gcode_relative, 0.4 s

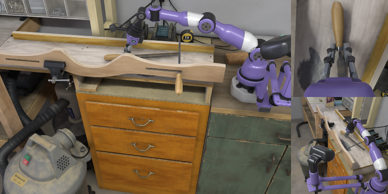R 536 -15 27, 37 3 -93, 28 -96 8, 19. Camera 252 1018 734, 14 -73 -67, -99 -17 -3

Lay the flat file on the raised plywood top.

G91 G1 X-0.1 Y0.2 Z-3.6 A0.2 B0.1 C-0.1 S45.7
